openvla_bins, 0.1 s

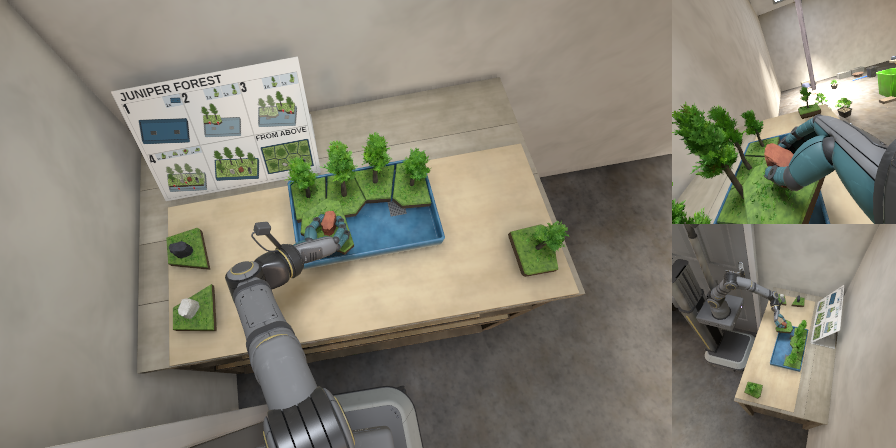R -11 -8 828, 20 -64 75, 98 16 -12, 20, tips 13 22 104, 16 55 105, 3 55 105. Base. Camera 961, -7 -36 -93

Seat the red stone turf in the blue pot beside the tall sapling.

137 125 130 129 133 142 17 128 128 128 128 128 128 128 128 128 128 128 128
